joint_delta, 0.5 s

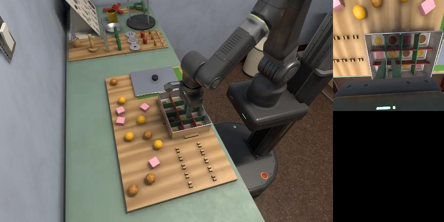R joints -16 30 102 0 48 13, 466 48 105, 0 0 -100, 4 -100 0, 16. Torso joints 427. Base. Camera 721 536 749, -21 -61 -77, -96 28 3

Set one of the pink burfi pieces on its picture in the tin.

R608571347500584201525 B500500500
